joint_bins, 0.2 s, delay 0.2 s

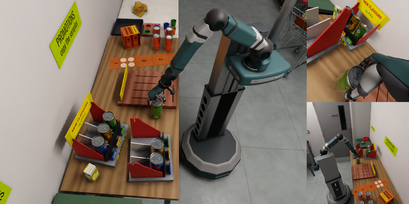R joints 98 50 106 -4 6, 4 -548 1037, 8 13 -99, -21 -97 -14, 54, tips 15 -1 124, 15 94 125, 6 44 74. Torso joints 890. Base. Camera 815 -788 2110, -60 16 -78, 27 96 -1

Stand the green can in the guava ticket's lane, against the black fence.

128 128 128 128 128 77 128 130 128 128 126 128 128 128 128 128 128 128 128
